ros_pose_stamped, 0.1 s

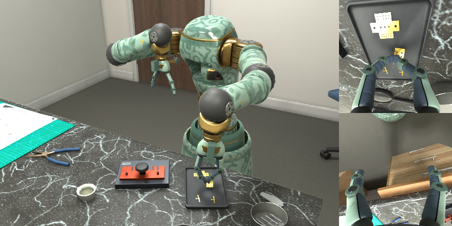R 356 37 79, 0 0 -100, 0 100 0, 83, tips 0 -50 96, 0 49 97. L 562 384 21, 12 1 -99, -58 81 -6, 0, tips 0 1 96, 0 -5 96. Camera 999 718 457, -63 -64 -45, -70 71 -3
right_pose: {position: {x: 0.3557, y: 0.0375, z: 0.0790}, orientation: {x: 0.000, y: -1.000, z: 0.001, w: 0.001}}
right_gripper: {position: 0.0832}
right_thumb: {thumb_x: 0.0000, thumb_y: -0.0495, thumb_z: 0.0964}
right_index: {index_x: 0.0000, index_y: 0.0490, index_z: 0.0969}
left_pose: {position: {x: 0.5622, y: 0.3840, z: 0.0213}, orientation: {x: -0.309, y: 0.949, z: -0.014, w: 0.058}}
left_gripper: {position: 0.0000}
left_thumb: {thumb_x: 0.0000, thumb_y: 0.0012, thumb_z: 0.0957}
left_index: {index_x: 0.0000, index_y: -0.0047, index_z: 0.0964}

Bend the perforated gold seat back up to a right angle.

right_pose: {position: {x: 0.3558, y: 0.0375, z: 0.0789}, orientation: {x: 0.000, y: -1.000, z: 0.001, w: 0.000}}
left_pose: {position: {x: 0.5625, y: 0.3836, z: 0.0240}, orientation: {x: -0.346, y: 0.936, z: -0.012, w: 0.058}}
left_thumb: {thumb_x: 0.0000, thumb_y: -0.0116, thumb_z: 0.0873}
left_index: {index_x: 0.0000, index_y: 0.0143, index_z: 0.0845}
